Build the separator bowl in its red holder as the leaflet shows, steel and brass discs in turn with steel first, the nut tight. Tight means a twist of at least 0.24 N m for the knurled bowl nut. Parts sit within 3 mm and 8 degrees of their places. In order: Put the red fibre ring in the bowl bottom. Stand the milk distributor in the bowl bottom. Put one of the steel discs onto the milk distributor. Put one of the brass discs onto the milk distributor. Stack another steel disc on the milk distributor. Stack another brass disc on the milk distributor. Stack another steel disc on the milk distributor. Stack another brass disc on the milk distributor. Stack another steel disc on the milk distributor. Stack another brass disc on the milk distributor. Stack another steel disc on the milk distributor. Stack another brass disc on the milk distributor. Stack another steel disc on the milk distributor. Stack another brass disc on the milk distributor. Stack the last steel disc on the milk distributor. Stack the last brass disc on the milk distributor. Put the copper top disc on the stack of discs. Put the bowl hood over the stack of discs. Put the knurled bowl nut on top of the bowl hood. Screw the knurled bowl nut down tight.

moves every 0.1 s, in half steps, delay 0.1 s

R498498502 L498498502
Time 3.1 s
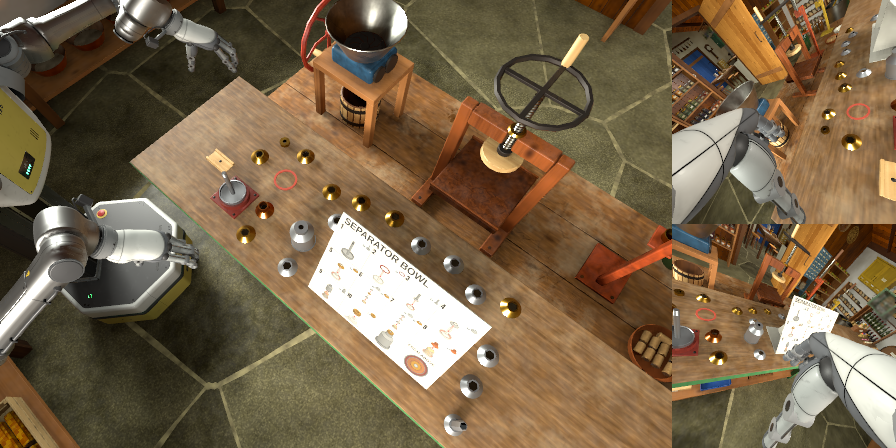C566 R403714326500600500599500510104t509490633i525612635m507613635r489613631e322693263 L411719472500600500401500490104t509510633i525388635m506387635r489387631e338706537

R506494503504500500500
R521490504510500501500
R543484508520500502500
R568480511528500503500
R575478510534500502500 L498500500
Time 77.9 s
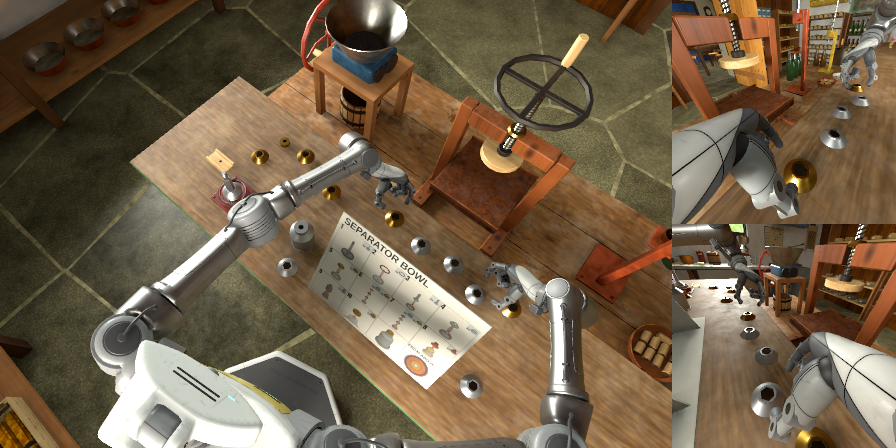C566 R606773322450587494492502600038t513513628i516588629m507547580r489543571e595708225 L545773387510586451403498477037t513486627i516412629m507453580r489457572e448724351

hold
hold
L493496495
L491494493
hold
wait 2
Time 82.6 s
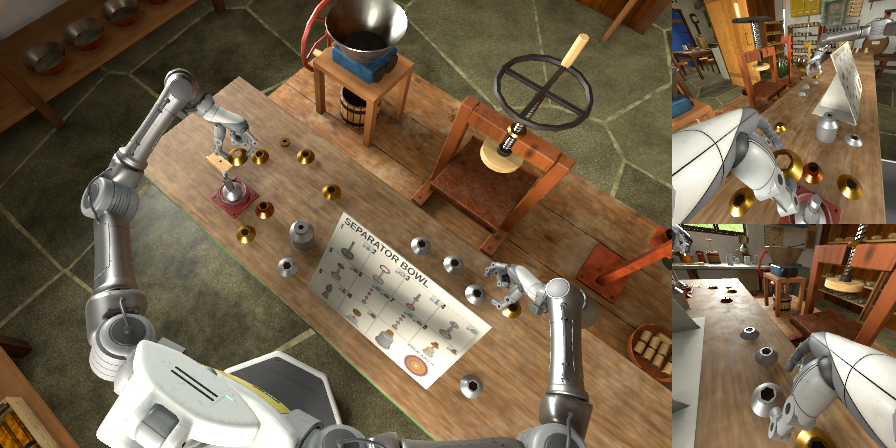C566 R606772322450587494492502600038t513513628i516588629m507547580r489543571e595708225 L427740410504587450401498489031t514482625i516418624m507452568r489453560e359720363

L450504487500504500500t502472491
L477506488t502472491
L491500495t502472491
Lt502472491
Lt502472491
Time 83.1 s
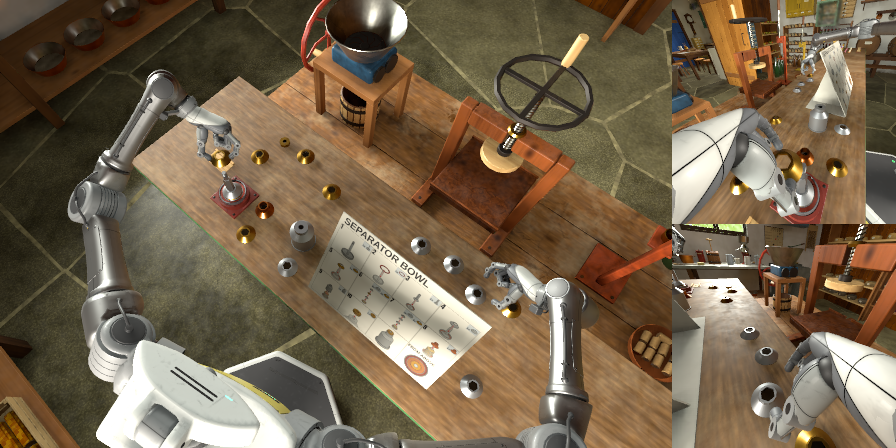C566 R606772322450587494492502600038t513513628i516588629m507547580r489543571e595708225 L418740409503587450400499492031t514482625i516418624m507452568r489453560e353720360

R498498498 Lt502472491
Lt502472491
L500500498t502472491
L502500500t502472491
Lt502472491
L500498498t502472491
Lt502472491
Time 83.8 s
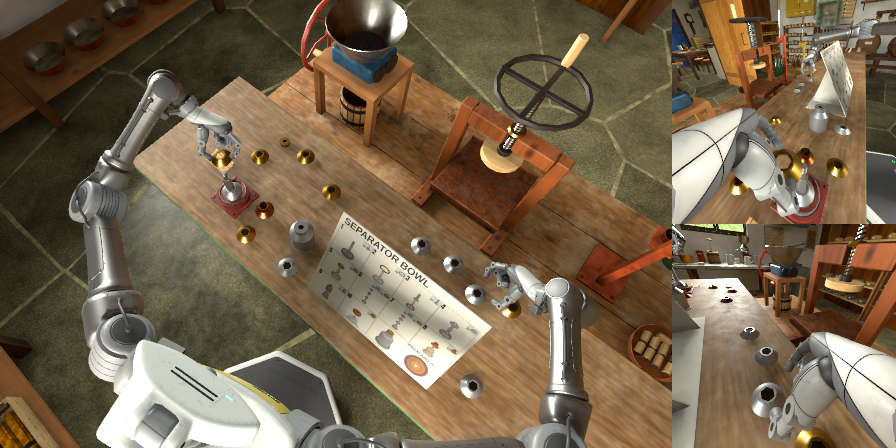C566 R606772322451587494492502600038t513513628i516588629m507547580r489543571e595708225 L419741409503587450400498492031t514482625i516418624m507452568r489453560e353720360

Lt502472491
R494504499e499498506 L499500490t502472491
R488518497 L501504472t502472491
R479532496 L502516460t502472491
R473542493500498500500 L502538458t502472491
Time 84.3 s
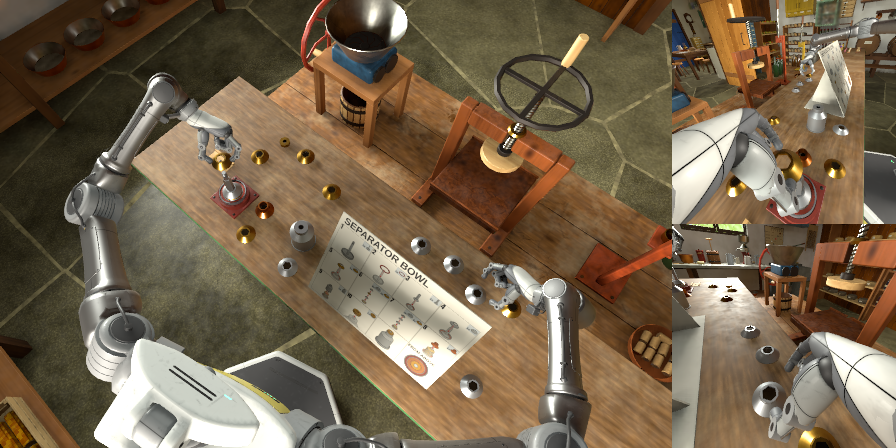C566 R605775322451587494492502600038t513513628i516588629m507547580r489543571e595707225 L419742405503587450400498492031t514482625i516418624m507452568r489453560e351720359

R474538497 L503554470t502472491
R477532496 L501564486t502472491
R484522498t501504496i500497497 L500562496t502472491
R492516497t501506495i500495495 L500552498t502472491
Ri500495495 L500546500t502472491
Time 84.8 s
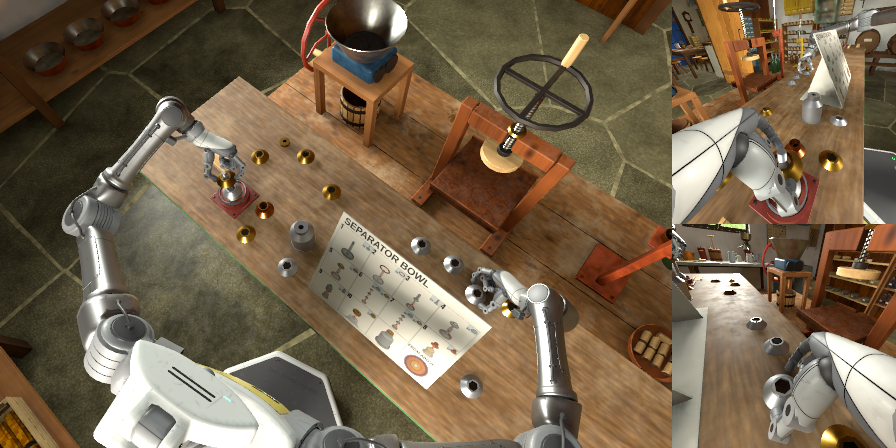C566 R600783321451587494491502600036t513514625i516587627m507547580r489543571e595711224 L419757400503587450400498492031t514482625i516418624m507452568r489453560e346728354

R498510496i500494498 L500550500t502472491
Ri500494499 L500552498t502472491
Rt500506503i501491498m500500499r500500499 L500544498t502472491
Rt501517501i503482495m500500496r500500497 L500530498t501484496i502515496
Rt502528497i504474491 L500514498t500499500i500502500
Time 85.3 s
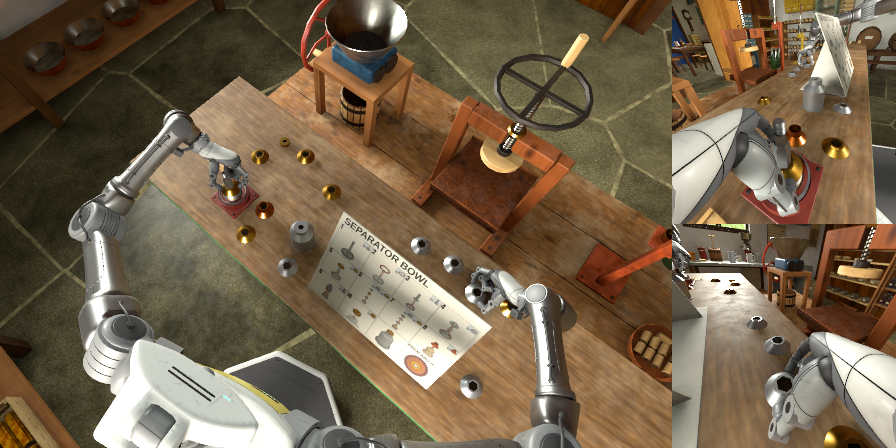C566 R599783321451587494491502600032t514517623i516583624m507547580r489544571e595712224 L419770400503586450400499492031t514482625i516418624m507452568r489453560e347735353

R498498496t502527495m500500497r500500497 L500504498t500501501i500500501
R494476499t502527493i504472489m500500497r500500497 Li500499501
R487444509t502527492m500500497r500500497e504472502 Lt500502502i500498502
R476414523502498500500t502529492i504474490m500500497r500500497e503460510 Lt499504503i500495504m500501504r500501503e501496506
R465400534502496500500t502529492m500500497r500501497e502462516 L498488500t498508505i500493506m500501506r500502505
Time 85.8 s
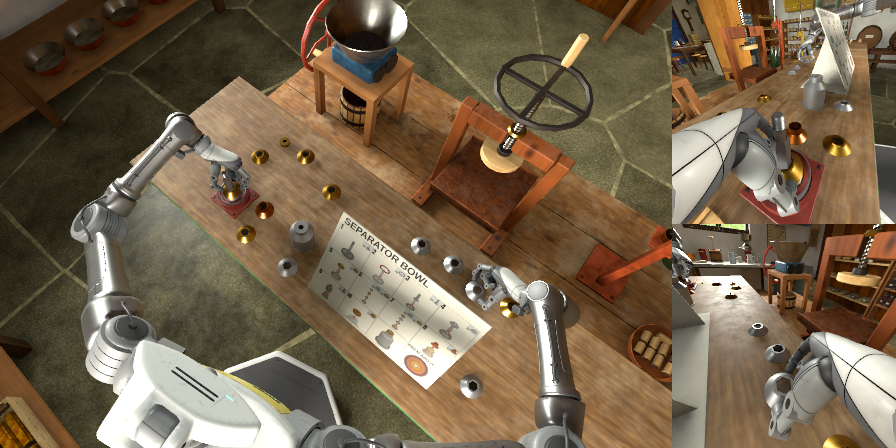C566 R598776323451587493491502600031t514518626i516582624m507547574r489544566e595708224 L420771400503587450400498492033t514483627i516416626m507452568r489453561e347736352

R458400541500494500500t502529492m500500497r500501497e499466526 L497468508i500494505m500502508r500503507
R452410543500494502500t502528491m500500497r500501497e500476534 L496454519500498500500t499503502m500500507r500502506
R449412550500494502500t502528491m500500497e496472539 L496434535500492500500m500500506r500501505
R443416550500494500500t502528491m500501498r500501498e494474541 L491432549500484500500r500500503
R437420549500494500500t502528491m500501498e495482545 L484444562500474500500m500500502r500500502
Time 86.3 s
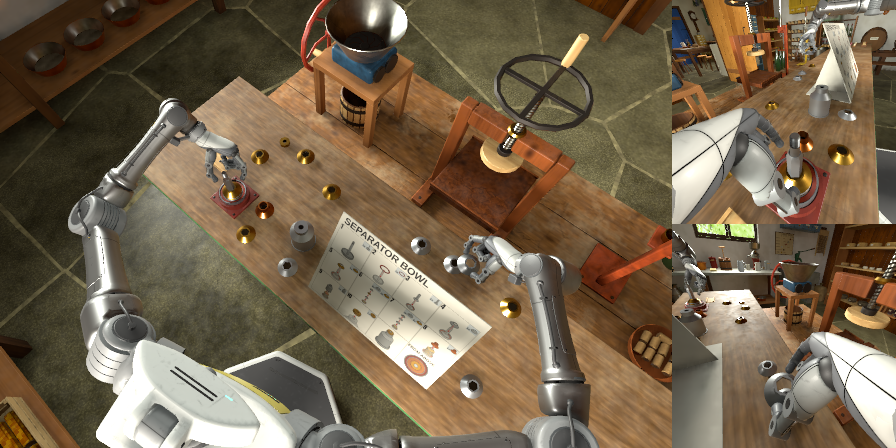C566 R586751335451587491485502599031t514518625i516583624m507547569r489545562e595698229 L419760406505587450401498488042t512489631i516409632m507453579r489457570e348730355

R433424549500494500500t502528491m500501499r500502499e493482547 L481460568500468500500
R427428552t502528491e491478551 L477474569502466498500
R425436552502496500500t502528491e490484555 L477486567502466498500
R421438550502496502500t502528491e488484558 L477492565502466500500
R417442549500496502500t502528491e484482560 L480498556502466500500
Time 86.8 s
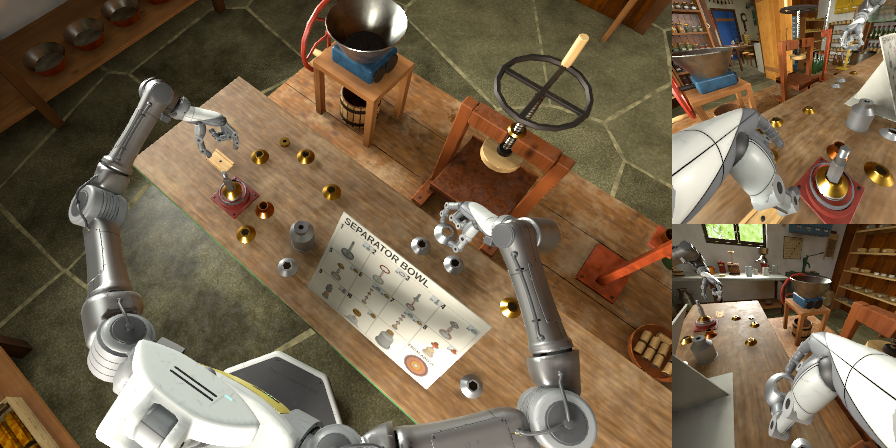C566 R567732349452587489481502598031t514518625i516583624m507548568r489547560e593692241 L414752425520586453409499459042t512490631i516409632m507453580r489456571e352723359

R412448547500496500500t502528491e481478564 L482500544502468500500
R410454546502496500500t502528491 L485500532502472500500
R406460544502496500500t502528491 L490500519502478500500
R404466544500496500500t502528491 L497498506502486500500
R402472544500496502500t502528492e469486568 L500498500
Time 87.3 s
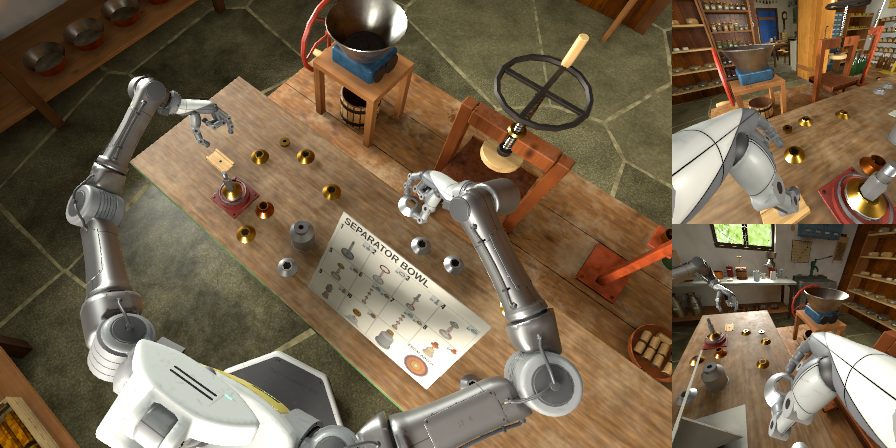C566 R542720362452587486477502597031t514518625i516583624m507548568r489547560e588687256 L411752436531586460421500438042t512490631i516409632m507453580r489456571e351722359

R402480542t502528492
R400486541502498500500t502528491
R397490537502496500500t502528491i504474491
R397496537t502528491e457492567
R397500537502498500500t502528491e452492565
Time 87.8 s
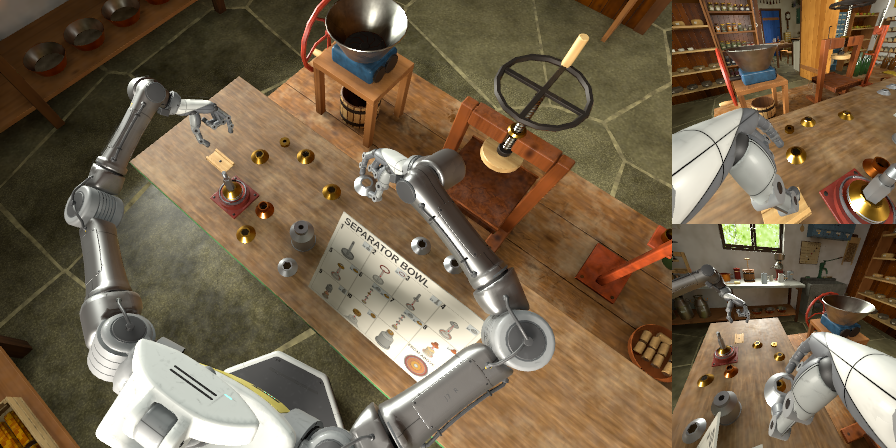C566 R515716374452587485473502596031t514518625i516583624m507548568r489547560e579683273 L411752436532586461422500437042t512490631i516409632m507453580r489456571e350723358

R397506535502498500500t502528491e449498568
R397510535502498502500t502528491i505473490e447502566
R399514537502498502500t502528491e441502566
R399518535t502528491
R399522535500498500500t502528491
